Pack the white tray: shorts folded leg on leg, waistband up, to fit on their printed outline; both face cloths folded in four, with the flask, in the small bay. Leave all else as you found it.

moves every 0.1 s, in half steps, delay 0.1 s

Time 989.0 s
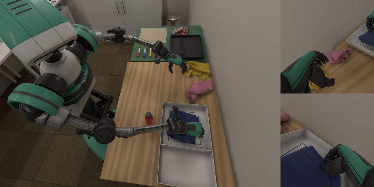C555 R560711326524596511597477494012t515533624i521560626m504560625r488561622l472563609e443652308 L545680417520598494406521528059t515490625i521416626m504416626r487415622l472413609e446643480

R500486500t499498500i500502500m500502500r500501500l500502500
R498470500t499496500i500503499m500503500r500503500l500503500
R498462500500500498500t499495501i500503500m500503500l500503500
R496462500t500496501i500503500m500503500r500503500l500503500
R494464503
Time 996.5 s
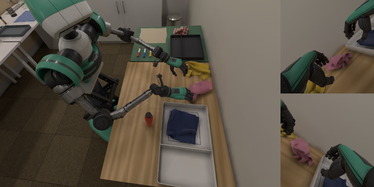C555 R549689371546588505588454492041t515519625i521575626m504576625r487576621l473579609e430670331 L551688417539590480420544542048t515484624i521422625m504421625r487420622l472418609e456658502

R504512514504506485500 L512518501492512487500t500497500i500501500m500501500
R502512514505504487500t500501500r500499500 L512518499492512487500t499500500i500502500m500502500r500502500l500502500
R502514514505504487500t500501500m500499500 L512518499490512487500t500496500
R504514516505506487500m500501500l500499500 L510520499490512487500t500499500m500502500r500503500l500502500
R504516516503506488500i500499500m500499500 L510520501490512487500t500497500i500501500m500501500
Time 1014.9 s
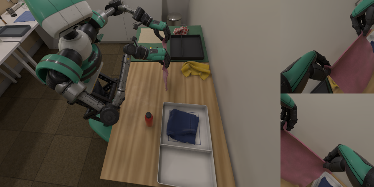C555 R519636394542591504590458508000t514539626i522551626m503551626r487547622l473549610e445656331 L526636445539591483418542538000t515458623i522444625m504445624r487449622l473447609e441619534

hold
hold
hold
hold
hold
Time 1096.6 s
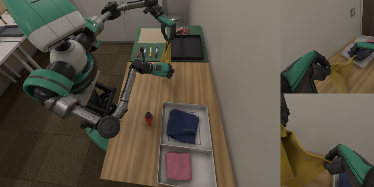C555 R525654396544584531590461478000t516541623i521556625m504556624r487551622l473554609e450642308 L529631439502594465412518543000t514457623i521443625m503444625r487449621l472447609e438614512

R493466493478490505500e514464496 L495512511493496505500
R493466493478490505500 L497512510495498505500
R493464493478490505500 L497512508494498503500
R491466493478490505500 L495514509494498503500
R491468495480490504500 L495512509495498505500
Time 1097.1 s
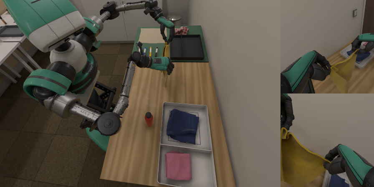C555 R523646394539590519592462492000t516541623i521556625m504556624r487551622l473554609e453635308 L528634441500592460410517540000t514457623i521443625m503444625r487449621l472447609e436615513

R493470495480490504500 L497510508495498505500
R495472495482492504500 L497510506494498503500
R493474495484492504500 L497510506494498503500
R494478497486494502500 L497508506496498502500
R496482497488496501500 L499506506496498502500
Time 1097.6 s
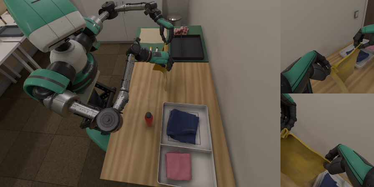C555 R521639393534594507594465506000t516541623i521556625m504556624r487551622l473554609e455628309 L527637443498590456409517538000t514457623i521443625m503444625r487449621l472447609e433615514

R498488498 L498504502
R500494498498498500500
hold
hold
hold
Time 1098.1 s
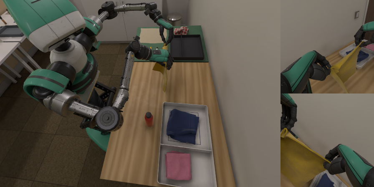C555 R521637392534594504594466509000t516541623i521556625m504556624r487551622l473554609e456625309 L527638444497589454408516537000t514457623i521443625m503444625r487449621l472447609e432615515

hold
hold
hold
hold
hold
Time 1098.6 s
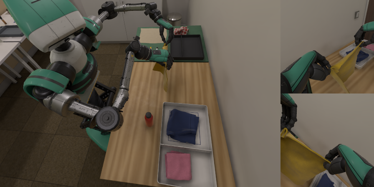C555 R521637392534594504594466509000t516541623i521556625m504556624r487551622l473554609e456625309 L527638444497589454409516537000t514457623i521443625m503444625r487449621l472447609e432615515

hold
hold
hold
hold
hold
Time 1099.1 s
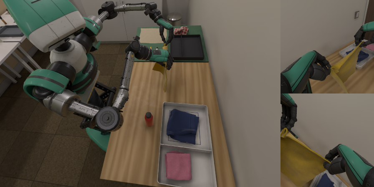C555 R521637392534594504594466509000t516541623i521556625m504556624r487551622l473554609e456625309 L527638444498589454409516537000t514457623i521443625m503444625r487449621l472447609e432615515

hold
hold
R498500500
R496500500 L496500500502506496500
R492502503500502502500 L492500501503512494500
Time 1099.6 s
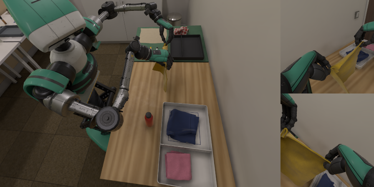C555 R520638392534594504594466509000t516541623i521556625m504556624r487551622l473554609e456625309 L526638444498589455409517538000t514457623i521443625m503444625r487449621l472447609e432615515

R490502503 L490502501505516491500
R488502503498502502500 L488502503505520489500
R488502503498502504500 L486502504505522489500
R488502503 L486502504505522487500
R486504504500502502500 L486502502505524487500
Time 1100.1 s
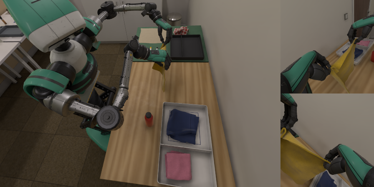C555 R518638393532595503595468507000t516541623i521556625m504556624r487551622l473554609e456625310 L524639445499591459420523555000t515457623i521443625m503445625r487449621l472447609e431614515

R484504504500502504500 L484502502505526487500
R484504504500502504500e502494504 L484504502504526485500
R485504506500502504500 L484504504506528485500
R484504504498502504500 L482504504506530485500
R484504504498502504500 L482504504506530485500
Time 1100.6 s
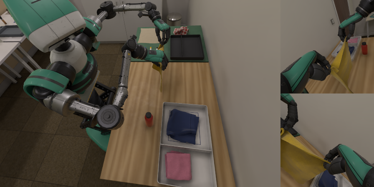C555 R514640394529596502596471506000t516541623i521556625m504556624r487551622l473554609e457625311 L520640445502593464437529572000t515457623i521443625m503445625r487449621l472447609e430614515

R482504504500504504500 L482504504506530483500
R483504506500504504500 L480504504508532483500
R483504506498502504500 L480504504508532483500
R483506506498502504500 L480504502506532483500
R483506506500502504500 L480506504506532483500
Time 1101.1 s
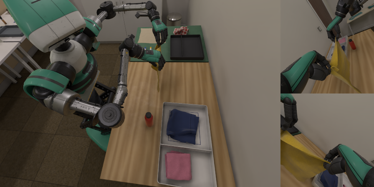C555 R509641396525597501597475503000t516541623i521556625m504556624r487551622l473554609e457626313 L515641447508595469468532589000t516457623i521443625m503445625r487449621l472447609e430615516

R482504504500502504500 L480506504508532483500
R480504504500504504500 L480504504508532483500
R480504504500504504500 L480504504506532483500m501503499
R483504506498502504500 L480504504506532483500
R483504506498502504500 L480506504508532483500
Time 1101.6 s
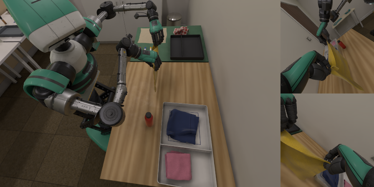C555 R504643397522598501598478501000t516541623i521556625m504556624r487551622l473554609e458627315 L510643448515595472500528596000t517457623i521443625m504445625r487449621l472447609e430615516

R483504506499502506500 L480506504508532483500t500489496
R482506504501502506500 L482504504506530485500
R484504504500504504500 L482504504506530485500
R484504504 L482504504506528485500i500509497r500501500
R484504504498502502500e502490504 L482504504506526485500l500501500
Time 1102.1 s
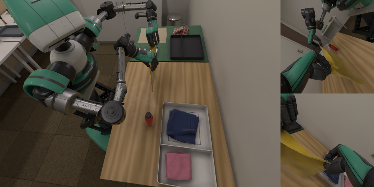C555 R499644398518598500598482498000t516541623i521556625m504556624r487551622l473554609e458628317 L505644449522594473530519593000t517457623i521443625m504446625r487449621l472447609e430615515

R484504504498502504500e504482502 L484504504507526487500m500504499
R487502506500502504500e504482502 L484504504507526487500
R488504503500502504500e502486502 L486504504505524487500m500504498
R488502503e502484500 L486502504505520489500t500491497i499507498
R488502503500502502500e502482500 L486502504505518489500
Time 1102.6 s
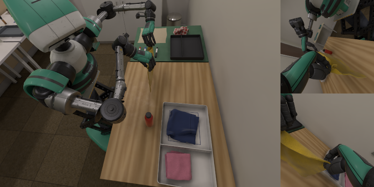C555 R496645400515599499599485497000t516541623i521556625m504556624r487551622l473554609e459623318 L502645450528592473552510585000t516454622i522445625m504448624r487450621l472448609e429614516

R490502503500502504500e502484500 L488502501505518491500
R492502503e502484500 L490502501503516492500i499508497r500501500l500501500
R494502501 L496502500502510496500m500502500
Li499509497r500499500l500499500
Lt501491496m500503499
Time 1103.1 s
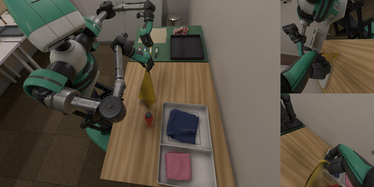C555 R494646400514599499599486496000t516541623i521556625m504556624r487551622l473554609e460621318 L500646451530591472561504579000t515453622i521445625m504448624r487451621l472449609e429614516

hold
Lt501494497i500507497m500502499
Lt500503501i500502499m500499501
hold
hold
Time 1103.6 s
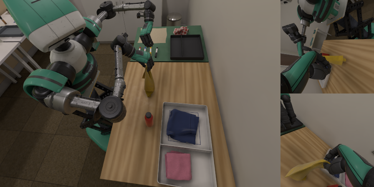C555 R494646400514599499599486496000t516541623i521556625m504556624r487551622l473554609e460620317 L500646451530591472561504579000t515456623i521445625m504448625r487449621l472447609e429615516

hold
hold
Lt500499500i500503500
hold
Li500503499
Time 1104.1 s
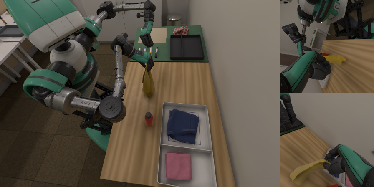C555 R494646400514599499599486496000t516541623i521556625m504556624r487551622l473554609e459620317 L500646451530591472561504579000t515457623i521446626m504448625r487449621l472447609e429615516

Lm500501500
Lt501498500
hold
hold
Lt500498499i499503499
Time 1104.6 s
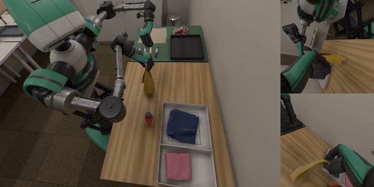C555 R494646400514599499599486496000t516541623i521556625m504556624r487551622l473554609e459620317 L500646451530591472561504579000t515456624i521446625m504448625r487449621l472447609e429615516

hold
hold
hold
hold
Li500503499
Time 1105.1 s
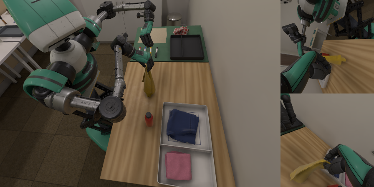C555 R494646400514599499599486496000t516541623i521556625m504556624r487551622l473554609e459620317 L500646451530591472561504579000t515456623i521446625m504448625r487449621l472447609e429615516

hold
hold
hold
hold
hold
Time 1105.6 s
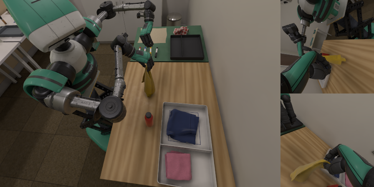C555 R494646400514599499599486496000t516541623i521556625m504556624r487551622l473554609e459620317 L500646451530591472561504579000t515456623i521446625m504448625r487449621l472447609e429615516

hold
hold
hold
hold
hold
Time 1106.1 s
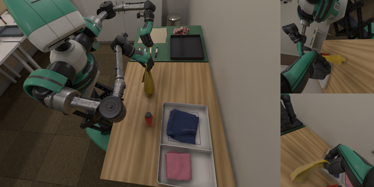C555 R494646400514599499599486496000t516541623i521556625m504556624r487551622l473554609e459620317 L500646451530591472561504579000t515456623i521446625m504448625r487449621l472447609e429615516

hold
hold
hold
hold
hold
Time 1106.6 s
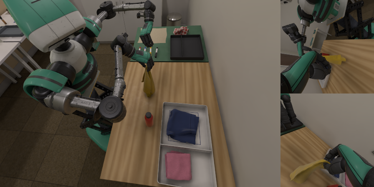C555 R494646400514599499599486496000t516541623i521556625m504556624r487551622l473554609e459620317 L500646451530591472561504579000t515456623i521446625m504448625r487449621l472447609e429615516

hold
hold
hold
hold
hold
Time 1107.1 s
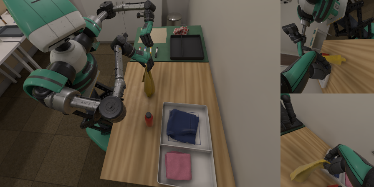C555 R494646400514599499599486496000t516541623i521556625m504556624r487551622l473554609e459620317 L500646451530591472561504579000t515456623i521446625m504448625r487449621l472447609e429615516

hold
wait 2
R500492500500502500500e502490500 L500500500498494504500
R502486500e502478502 L502500500499490508500t501501500i500501499m500499499r500498500l500498500
R504480500500504500500e502472502 L502502500497486510500t500505501i500498500m500496500r500495500l500495500
R504474500500504500500e502470504 L502500500497484510500t500505501l500495500
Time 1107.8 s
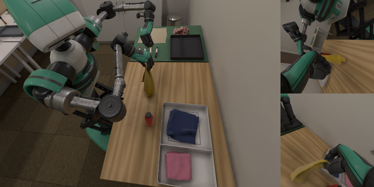C555 R494644400514599499599486495000t516541623i521556625m504556624r487551622l473554609e460617318 L500646451528592473557507582000t515457624i521446625m504448625r487448621l472446609e429615516

R504472500500506502500e502470504 L502502500497480512500t500506501i500496501m500495501r500494500l500494500
R506472497500506502500e500468504 L504502500498480514500i500498500r500497500l500497500
R506472497500506500500e500470504 L504502502498478514500t500504500i500497500m500496500r500496500l500496500
R506472499500506500500e501470506 L504502500498478514500t500502500i500499500m500498500r500499500l500499500
R506476499500508502500e499468506 L504502500498476516500t500503500i500497500m500497500r500497500l500497500
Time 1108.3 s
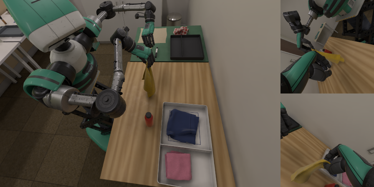C555 R496637400513599499599487489000t515541623i521556625m504556624r487551622l473554609e460609319 L501647451521595475540515591008t515464625i521442625m504442626r487441621l472439609e428615516

R508478499500508502500e499470506 L506500499496476519500
R510482499500510500500e499474508 L504502502496474519500t500503500i500497500m500497500r500497500l500497500
R510486499500510500500e499476508 L504504500498474518500m500499500
R512482499502514500500e497470510 L504500500498474518500t500503500i500497500m500498500r500498500l500498500
R514486496502516502500e497472508 L504504500496472519500i500498500
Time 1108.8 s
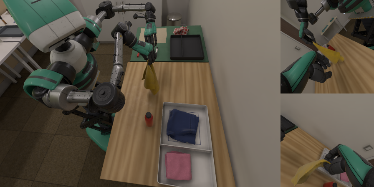C555 R498632399512599498598488482000t515541623i521556625m504556624r487551622l473554609e460603321 L502647451511596476517522596014t514468625i521439625m504438626r487438621l472436609e428614516

R518486496502518502500e498472514 L504504502496472519500t501502500i500498500m500497500r500498500l500498500
R520488496502520502500e496466517 L504502502496472519500t501502500r500498500l500498500
R520488498504522502500e494462517 L506502501496472519500t500502500i500498500m500498500r500497500l500497500
R522486495504524502500e492462519 L506502501496472521500t500502500i500498500m500498500e494496501
R522488495504526502500e493464523 L504504502496472521500t500502500i500497500m500498500r500498500l500498500
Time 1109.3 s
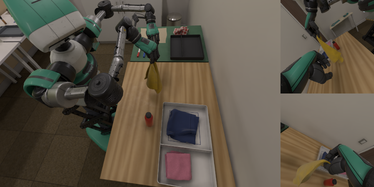C555 R503629399510600498593490465000t515541623i521556625m504556624r487551622l473554609e459594324 L503648451500596474488526596020t515471625i521436625m504435626r487435621l472433609e425613517

R522490495504526502500e493468523 L504506500494470519500i500498500
R524488497504526500500e491466527 L506504501494470519500t500502500i500498500m500498500r500498500l500498500
R524488497504526500500e491470527 L506504501496472519500t500502500
R524488495504528502500e491474527 L504504502496474519500t500503500i500498500m500497500r500497500l500497500
R524488495506528501500e491476527 L504504500494474517500m500498500r500498500
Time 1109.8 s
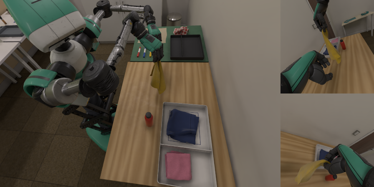C555 R509627398509600500582493443000t515542623i521556625m504556624r487551622l473554609e457586331 L504650451490594468459525588026t515473625i521433625m504433626r487432621l472430609e423613517

R524490495506526501500e495486527 L504504500494474517500t500503500i500497500m500497500r500497500l500497500
R522492495504524502500e499496526 L504504502494474517500i500498500r500499500
R520492496504524500500 L504504502494474515500t500503500i500497500m500498500r500498500l500498500
R520492498504522500500 L504506502494476515500
R520492496502520500500 L504506502493478513500t500502500i500498500m500498500r500497500l500498500
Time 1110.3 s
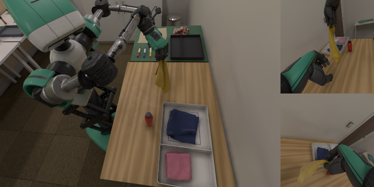C555 R515624397508600503565497424000t514542623i521556625m504556624r487551622l473554609e456583339 L505651451484590458434521572034t515477624i521429625m503429626r487429621l472426609e420611518

R518492498502518500500 L504504502493480511500t500502500
R514494496504518500500 L504504502493480511500t500502500i500498500m501497500r500498500l500497500
R510496497502514502500t502510497 L504506500493480511500
R506496499502508500500 L504506498491480509500t500502500i500498500r500498500
R502498500 L504506498491482505500i500498500m500499500l501499500
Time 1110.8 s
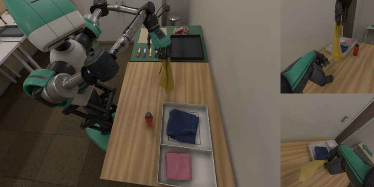C555 R519623396507600504553500415000t514542623i521556625m504556624r487551622l473554609e456584344 L506652451483585450421518558039t515480624i521426626m504426626r487426621l472423609e418609518

R500498500500500500500l500499500 L502506496489480505500
L501508492486478504500t501502500m500499500r500499500l500499500
L501508490484478502500l500499500
L503508488484476502500i500499500m500499500r500499500
L502510484482476502500t500501500l500499500
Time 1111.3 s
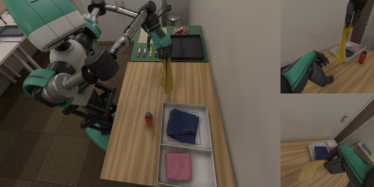C555 R519622396507600504552500415000t514542623i521556625m504557625r487551622l473553609e456584344 L508654449491577437410520538043t515482624i521424626m504424626r487424621l472422609e413607519

R500500498 L502510482482474500500t500501500i500499500m500499500r500499500l500499500
L502510480480474500500l500499500
L500510480480472500500t500501500i500499500m500498500r500498500l500498500e482514502
L500510480480472498500t500501500l500499500e482526502
L501510478480472498500t500502500i500498500l500499500e482534504
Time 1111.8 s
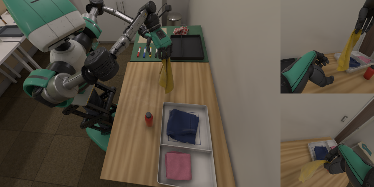C555 R519623396507600504552500415000t514542623i521556625m504557625r487551622l473553609e456585344 L509657444507565424404524511045t515483624i521423626m504423626r487422621l472420609e409609519

L501510478480472500500i500499500l500499500
L501510478480474500500t500501500l500500499
L499512478482474500500i500499500l500499500
L499510474480474498500
L499512472480474500500t500501500m500499500r500499500e495550495
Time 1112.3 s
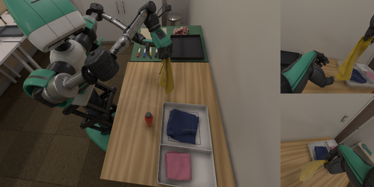C555 R519622396507600504552500415000t514542623i521556625m504557625r487551622l473553609e456584344 L510659439525552418404524486048t515485624i521422626m504422626r487421621l472420609e406619519

L500514470480472502500e524512499
L501514472480472502500t500502500i500499500m500498500r500498500l500499500e551476502
L501510472478472501500t500501500
L499510472478474503500t500501500i500498500l500498500
L499512476480474504500t500501500i500499500l500499500
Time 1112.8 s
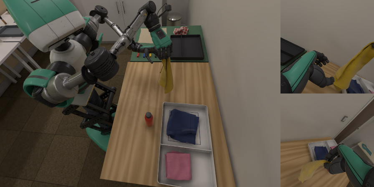C555 R519622396508600504552500415000t514542623i521556625m504557625r487551622l473553609e456584344 L511662432546537419411519458051t515486624i521421626m504420626r487420621l472418609e414621519

L499510478482474504500i500499500m500499500r501499500l500499500e586476480
L501510478484476504500t500501500e583490472
L501510478484478504500t500501500i500499500r500498500l500499500e573500473
L500508480486480504500t500501500r500499500e561508473
L500508484488482503500t500501500i500499500m500499500r500499500e553508474
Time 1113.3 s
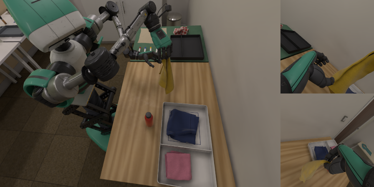C555 R519622396508600504552500415000t514542623i521556625m504557625r487551622l473553609e456584344 L511664425562525426422508438053t515487624i521419626m504419626r488418621l472416609e436616513

L500506486488484503500t500501500e544510477
L501504488492488503500e530512482
L501502494496494502500e515506490
hold
hold
